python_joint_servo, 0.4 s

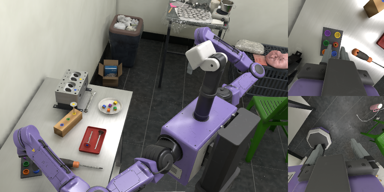R joints 77 99 133 122 -9 -150 89, 332 -422 135, 0 0 -100, 0 -100 0, 94. L joints 150 90 44 90 -45 -106 0, 483 524 71, 29 -19 -94, -57 -82 0, 29. Torso joints 610. Camera -304 906 1140, 44 -61 -66, -76 -65 10
right.servo_j([1.340, 1.736, 2.317, 2.126, -0.166, -2.620, 1.553])
right.gripper.move(0.094)
left.servo_j([2.624, 1.569, 0.770, 1.574, -0.788, -1.851, 0.007])
left.gripper.move(0.029)
torso.move(0.610)

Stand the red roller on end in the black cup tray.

right.servo_j([1.339, 1.735, 2.317, 2.126, -0.165, -2.621, 1.554])
left.servo_j([2.657, 1.522, 0.799, 1.538, -0.716, -1.935, 0.057])
left.gripper.move(0.086)
